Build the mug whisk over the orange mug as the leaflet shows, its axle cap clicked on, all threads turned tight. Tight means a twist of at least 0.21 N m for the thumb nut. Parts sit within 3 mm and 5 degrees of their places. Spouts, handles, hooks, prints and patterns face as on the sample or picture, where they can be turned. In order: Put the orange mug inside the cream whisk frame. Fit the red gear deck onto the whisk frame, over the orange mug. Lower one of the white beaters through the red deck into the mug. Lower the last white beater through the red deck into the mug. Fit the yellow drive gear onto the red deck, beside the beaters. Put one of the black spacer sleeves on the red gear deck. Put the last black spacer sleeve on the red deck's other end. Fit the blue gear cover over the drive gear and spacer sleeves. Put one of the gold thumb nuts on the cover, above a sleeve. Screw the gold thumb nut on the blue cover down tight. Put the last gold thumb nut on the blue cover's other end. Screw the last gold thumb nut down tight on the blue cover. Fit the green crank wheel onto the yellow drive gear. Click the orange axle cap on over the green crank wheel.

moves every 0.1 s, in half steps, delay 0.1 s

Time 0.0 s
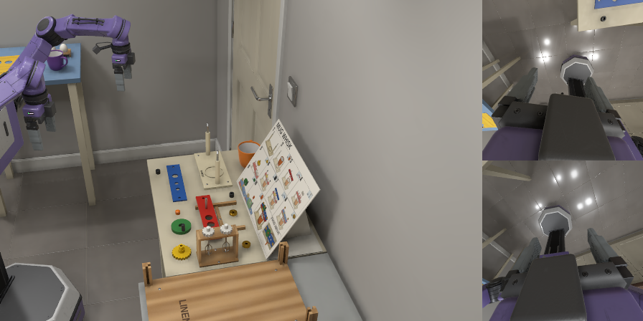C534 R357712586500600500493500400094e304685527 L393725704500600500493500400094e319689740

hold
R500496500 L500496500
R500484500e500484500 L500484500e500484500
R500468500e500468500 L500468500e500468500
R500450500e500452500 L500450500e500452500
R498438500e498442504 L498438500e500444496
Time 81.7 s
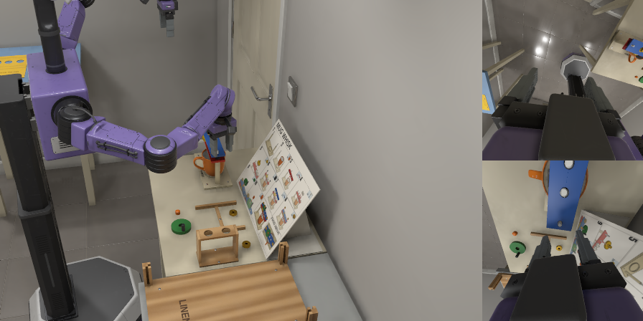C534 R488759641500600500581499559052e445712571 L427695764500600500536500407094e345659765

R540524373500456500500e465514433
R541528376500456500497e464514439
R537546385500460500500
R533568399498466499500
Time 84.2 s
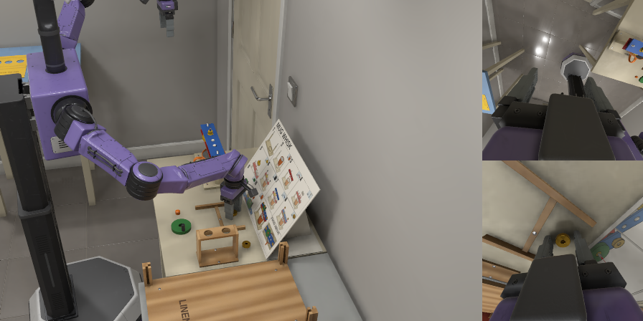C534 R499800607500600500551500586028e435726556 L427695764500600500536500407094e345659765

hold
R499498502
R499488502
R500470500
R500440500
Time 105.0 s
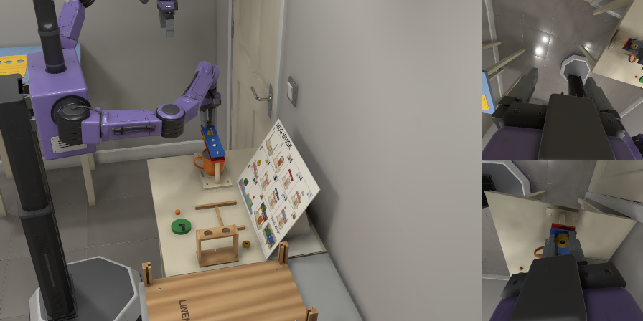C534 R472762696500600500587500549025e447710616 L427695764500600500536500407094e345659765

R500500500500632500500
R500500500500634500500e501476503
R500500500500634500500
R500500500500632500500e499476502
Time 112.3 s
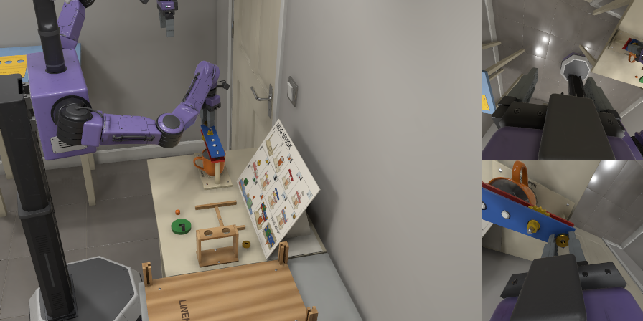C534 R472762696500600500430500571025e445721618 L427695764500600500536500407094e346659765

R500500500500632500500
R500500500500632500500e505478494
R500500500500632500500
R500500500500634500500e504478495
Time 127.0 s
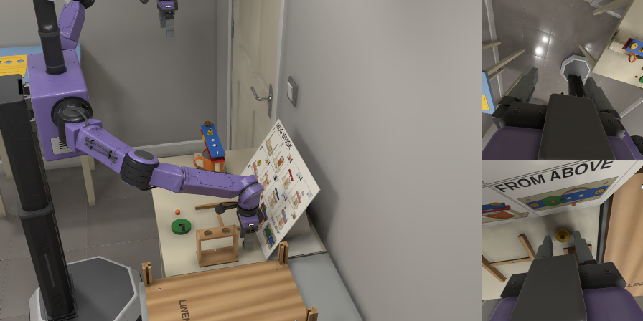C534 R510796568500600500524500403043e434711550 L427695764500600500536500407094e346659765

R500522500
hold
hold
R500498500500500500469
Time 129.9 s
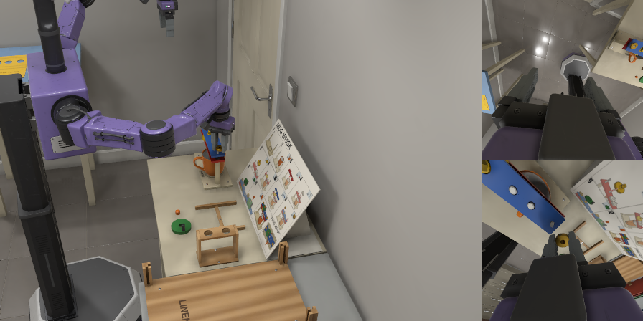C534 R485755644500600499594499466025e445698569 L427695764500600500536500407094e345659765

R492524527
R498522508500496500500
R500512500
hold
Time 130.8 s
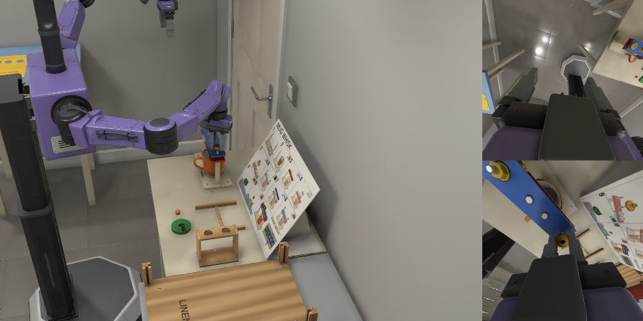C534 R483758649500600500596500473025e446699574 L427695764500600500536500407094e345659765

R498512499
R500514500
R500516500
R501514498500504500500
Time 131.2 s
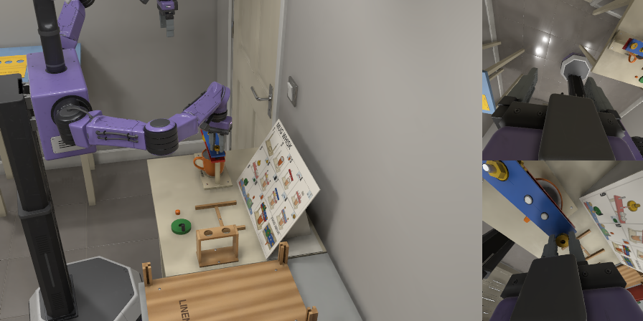C534 R483760649500600500596500473025e446699574 L427695764500600500536500407094e345659765

R501510498500528500500e500502500
R500504500500556500500e500498500
R500502500500592500500
R500502500500616500500
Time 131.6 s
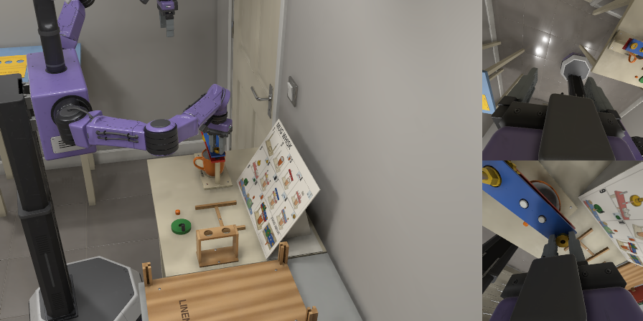C534 R483761649500600500592500460025e446700574 L427695764500600500536500407094e345659765

R500502500500632500500e498476504
R500502500500638500500
R500502500500640500500e497476503
R500502500500640500500
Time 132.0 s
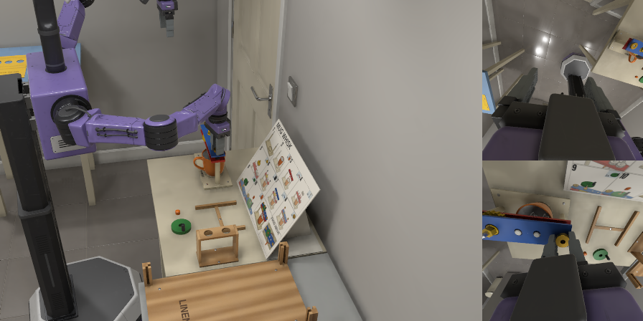C534 R483761649500600500543500410025e446696574 L427695764500600500536500407094e345659766

R500502500500640500500e496472505
R500502500500640500500
R501502498500640500500e494470504
R501502498501636498500
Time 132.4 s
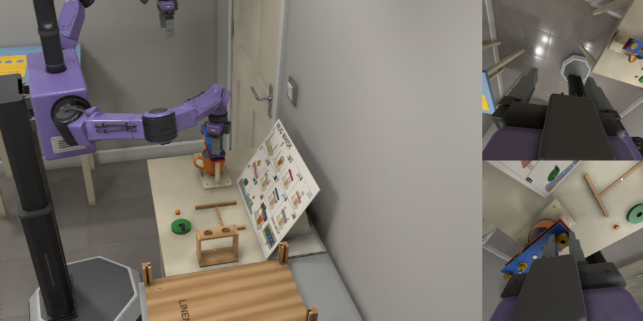C534 R483762649500600500464500407025e446690576 L427695764500600500536500407094e345659765

R501502498500622500500e495474506
R501502498500600500500
R501502498500564500500
hold
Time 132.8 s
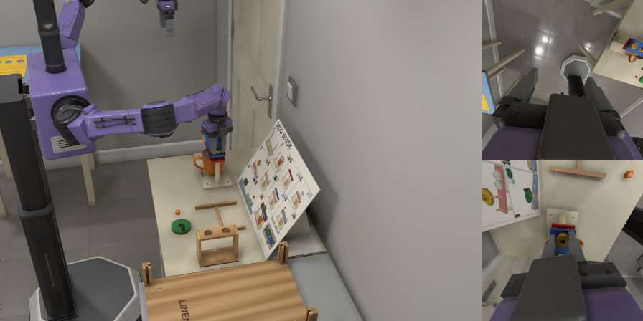C534 R483762649500600500411500455025e445686577 L427695764500600500536500407094e345659765

hold
hold
hold
R499502497500500500514
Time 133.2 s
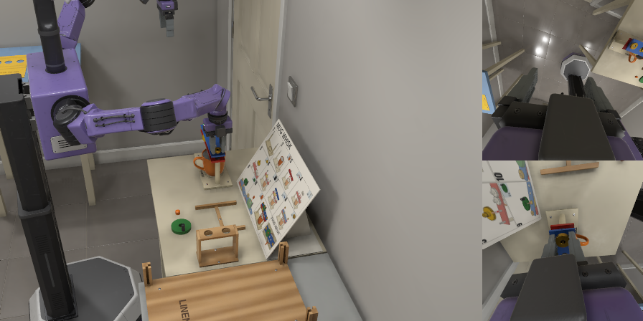C534 R483762649500600500405500468025e445684578 L427695764500600500536500407094e345659765

hold
hold
hold
R499498502500484500500e502508496
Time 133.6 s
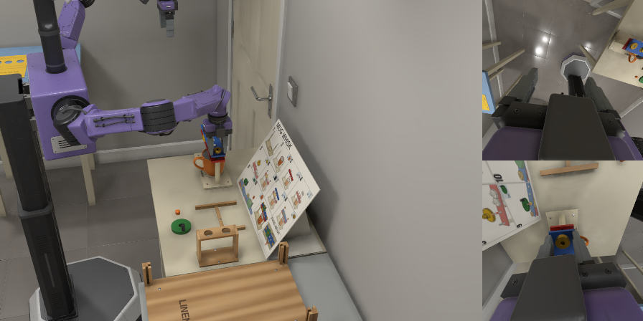C534 R483762648500600500405500468039e445684577 L427695764500600500536500407094e346659765

R499498502500460500500
R500500500500428500500
R500500500500400500500e504526491
R501500498500380500500
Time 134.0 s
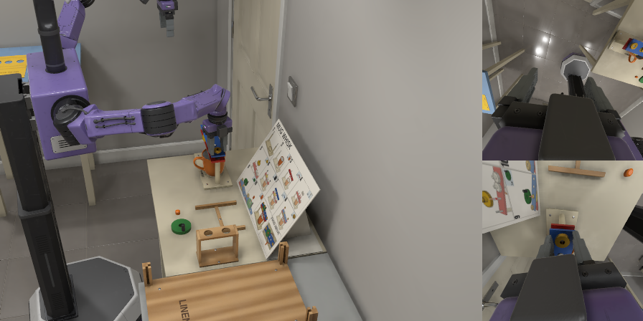C534 R483762649500600500417500444039e445686577 L427695764500600500536500407094e345659765

R500500500500372500500e505536489
R500500500500368500500
R500500500500368500500
R500500500500368500500e502526492
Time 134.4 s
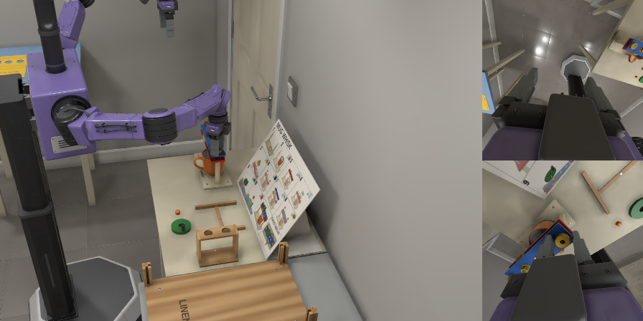C534 R483762649500600500476500403039e446691575 L427695764500600500536500407094e345659765

R500500500500368500500
R500498500500368500500e502530492
R500498500500368500500
R500500500500368500500e502534495
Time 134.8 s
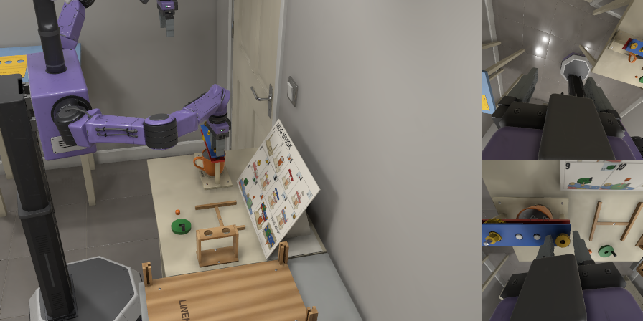C534 R483762649500600500551500414039e446695574 L427695764500600500536500407094e346659765

R500500500500368500500
R500500500500368500500
R500500500500368500500e500526496
R500500500500368500500
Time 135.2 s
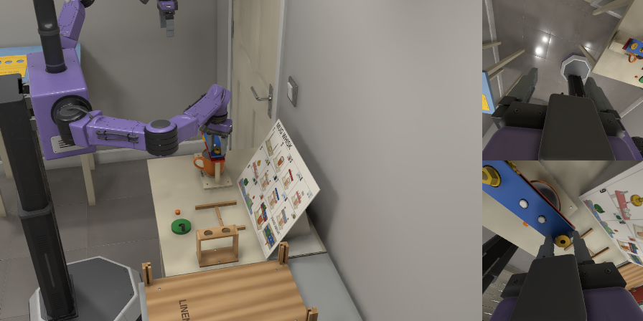C534 R483762649500600500597500474039e447700574 L427695764500600500536500407094e345659765

R500500500500368500500e501530498
R500500500500368500500
R500500500500368500500
R500500500500368500500e500526500 Le502500501
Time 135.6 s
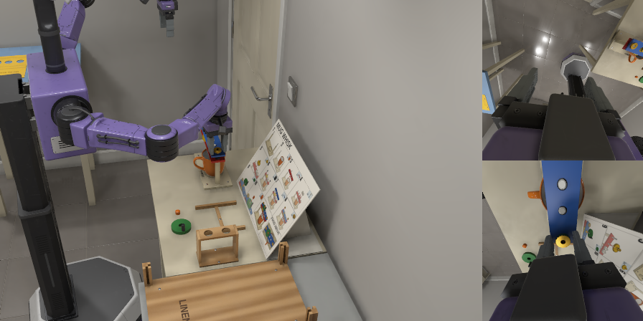C534 R483762649500600500587500549039e447705573 L427695764500600500536500407094e345659765

R500500500500368500500
R500500500500368500500e498530499
R500500500500368500500
R500500500500368500500e497530501
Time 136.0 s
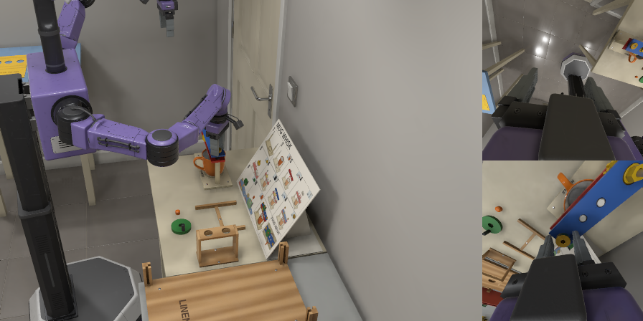C534 R483762649500600500528500596039e447708573 L427695764500600500536500407094e346659765

R500500500500368500500
R500500500500368500500
R500500500500368500500e497526501
R500500500500376500500
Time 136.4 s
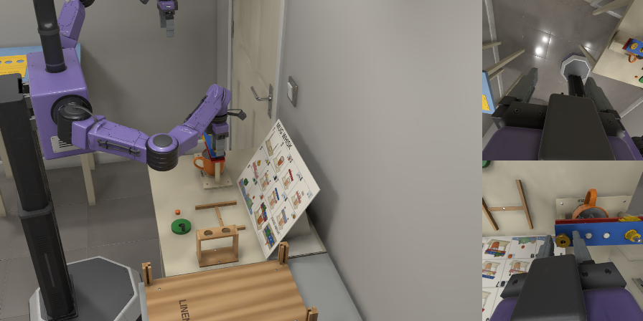C534 R483762649500600499453500588039e446713574 L427695764500600500536500407094e345659766

R500500500502392501500
R500498500502422501500
R500500500500456500500
hold
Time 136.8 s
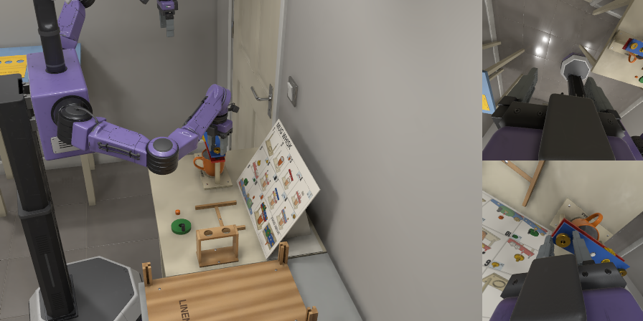C534 R483762649500600500412500547039e446716574 L427695764500600500536500407094e346659765

hold
R500500500500500500471
hold
hold
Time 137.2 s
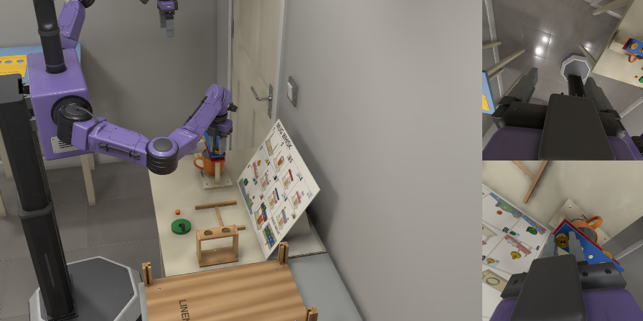C534 R483762649500600500410500543025e446716574 L427695764500600500536500407094e346659765

hold
R500498500500514500500e498506499
R500498500500540500500
R500498500500572500500
R500498500500600500500e502480496
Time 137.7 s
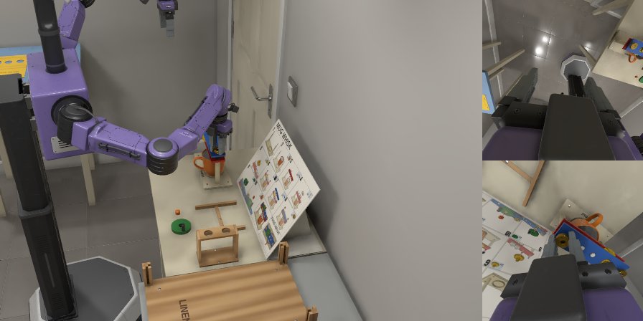C534 R483762649500600500416500554025e446717574 L427695764500600500536500407094e346659765

R500498500500620500500
R500498500500628500500e502478496
R500498500500632500500
R500498500500632500500
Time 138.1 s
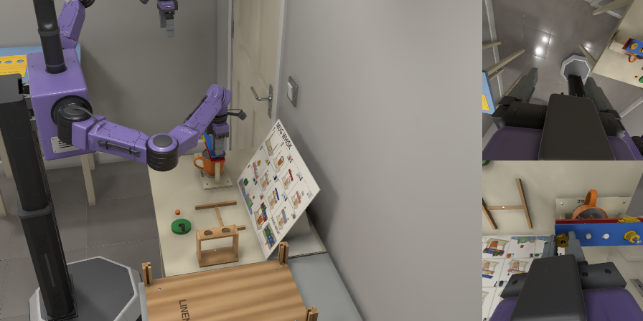C534 R483762649500600500469500595025e446713574 L427695764500600500536500407094e346659766

R500498500500632500500e500478496
R500498500500632500500
R500498500500632500500
R500498500500632500500e501472498
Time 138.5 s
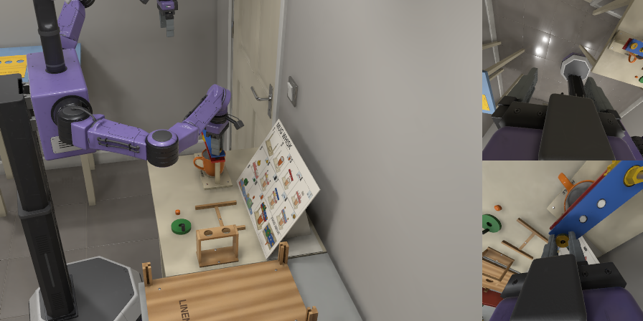C534 R483762649500600500544500590025e447709573 L427695764500600500536500407094e346659765

R500498500500632500500
R500498500500632500500e500478500
R500498500500632500500
R500498500500632500500e501482503
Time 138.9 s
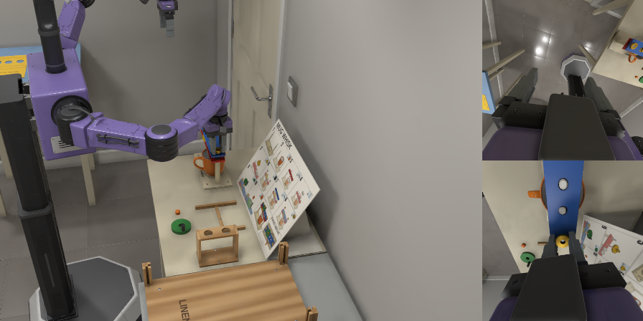C534 R483762649500600500594500533025e447704573 L427695764500600500536500407094e346659765

R500498500500634500500
R500498500500634500500
R500498500500632500500e500476504
R500498500500632500500
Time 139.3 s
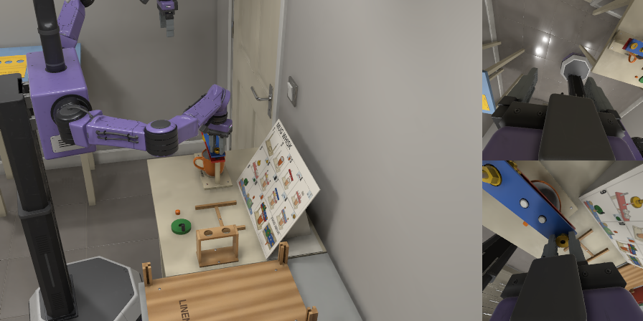C534 R483762649500600500591500458025e447700574 L427695764500600500536500407094e345659766

R500498500500632500500
R500498500500632500500e498472505
R500498500500632500500
R500498500500632500500e498476505
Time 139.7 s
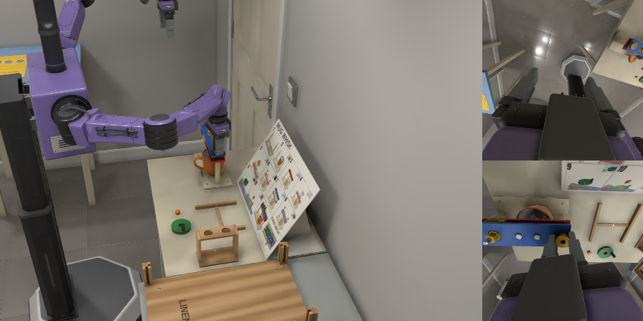C534 R483762649500600500536500407025e446695574 L427695764500600500536500407094e345659766

R500498500500634500500
R500498500500634500500e497472507
R500498500500632500500
R500498500500632500500e496472509
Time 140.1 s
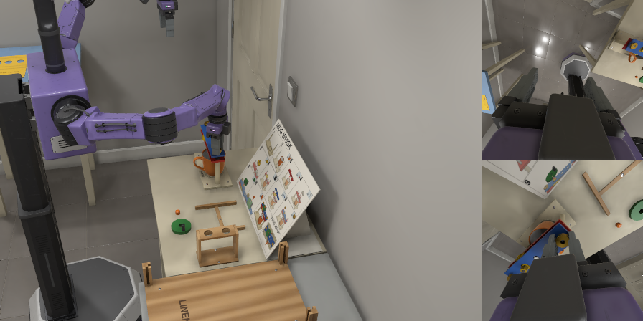C534 R483762649500600500459500409025e446691575 L427695764500600500536500407094e346659766

R500498500500622500500
R500498500500608500500e497478507
R500498500500578500500
R500498500500544500500
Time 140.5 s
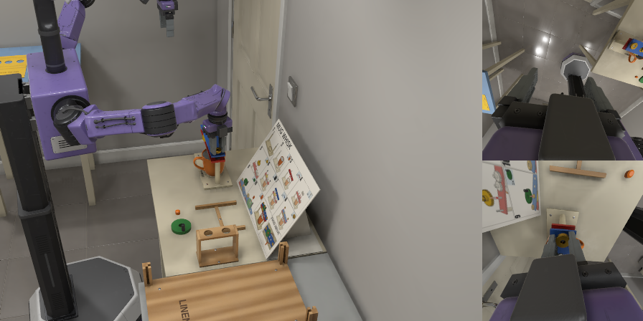C534 R483762649500600500410500455025e445686577 L427695764500600500536500407094e346659765

hold
hold
hold
hold
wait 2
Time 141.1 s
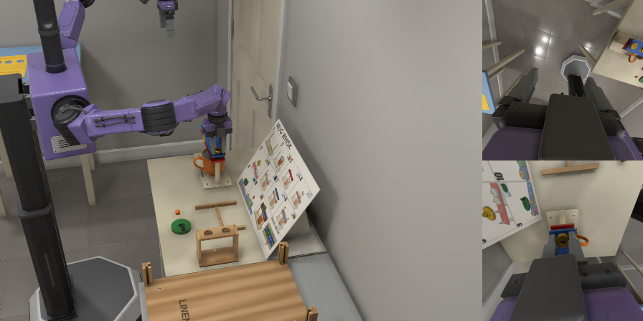C534 R483762649500600500406500467025e445685578 L427695764500600500536500407094e345659766

hold
R500496500
hold
hold
R500496500500500500514
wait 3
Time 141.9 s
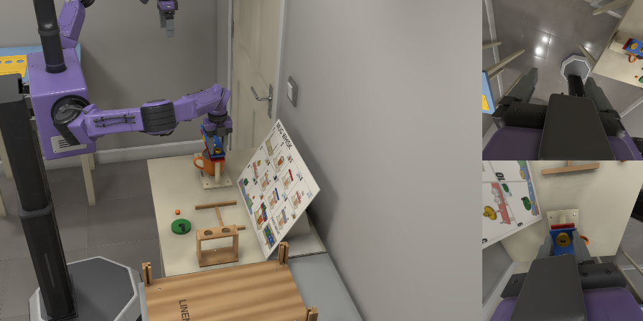C534 R483761649500600500406500467039e445685578 L427695764500600500536500407094e345659766

R500502500500486500500
R500502500500462500500
R498500499500430500500e503520493
R498500499500400500500
R499500497500380500500e505532489
